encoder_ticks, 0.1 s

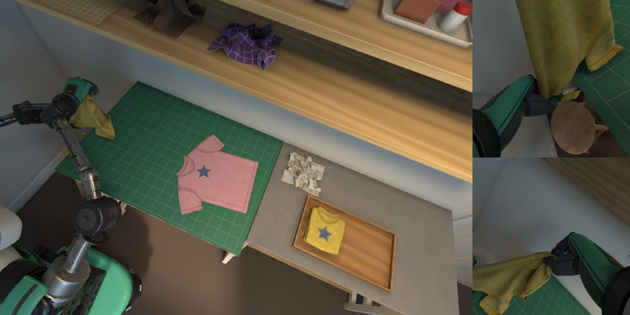R joints 143 14 -92 68 78 -52 42, 715 73 289, 44 21 -87, 80 36 49, 0, tips 25 49 121, 15 61 126, 5 50 121, -12 52 122, -27 55 109. L joints 121 58 -91 96 72 -67 42, 671 254 20, 0 0 -100, -100 0 0, 0, tips 41 -56 117, 21 -48 125, 5 -36 119, -13 -47 121, -28 -49 109. Torso joints 80. Base. Camera 325 -625 1007, 48 9 -87, 39 -91 12
3680,2206,1005,2818,2933,1459,2523,0,25,49,121,15,61,126,5,50,121,-12,52,122,-27,55,109,3422,2705,1012,3141,2867,1282,2526,0,41,-56,117,21,-48,125,5,-36,119,-13,-47,121,-28,-49,109,80,0,0,2048

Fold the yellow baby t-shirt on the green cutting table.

3680,2200,1006,2812,2935,1459,2520,0,21,77,104,19,37,116,4,49,121,-12,52,122,-27,55,109,3422,2718,1014,3135,2866,1282,2519,0,22,-80,103,19,-28,114,5,-36,119,-13,-47,122,-28,-49,109,80,0,0,2048
